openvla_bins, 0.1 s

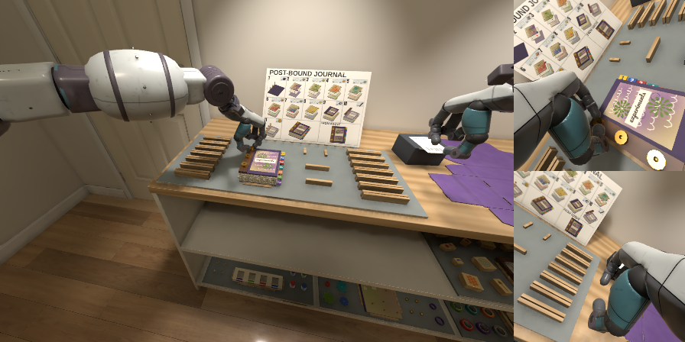R 449 -52 464, 0 79 61, 19 -60 78, 16, tips 24 33 133, 26 84 136, 9 54 93. L -22 -80 687, -4 80 59, -72 38 -57, 5, tips 24 -39 133, 27 -73 135, 9 -56 79. Base. Camera 413, 0 -79 -61

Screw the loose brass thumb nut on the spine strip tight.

128 128 128 128 128 128 34 128 128 128 128 128 128 128 128 128 128 128 128 128 150 144 0 128 128 128 128 128 128 128 128 128 128 128 128
